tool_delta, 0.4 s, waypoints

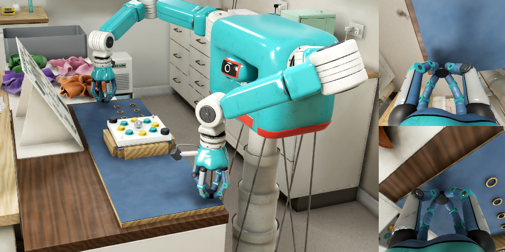R -293 614 1708, 1 100 1, 53 0 -85, 18, tips 0 -16 122, 16 0 121, 0 16 122, -16 0 122. L 68 613 1056, 0 100 0, -84 0 55, 20, tips 0 17 123, 17 0 123, 0 -17 123, -17 0 123. Base. Camera 656, 1 39 92, 100 -3 0

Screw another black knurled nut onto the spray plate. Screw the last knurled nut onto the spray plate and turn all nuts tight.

R507563474500500471485t500511494i486500493m500484492r514500493 L488560475500500471482t500485491i479500487m500521487r521500487 B500500500
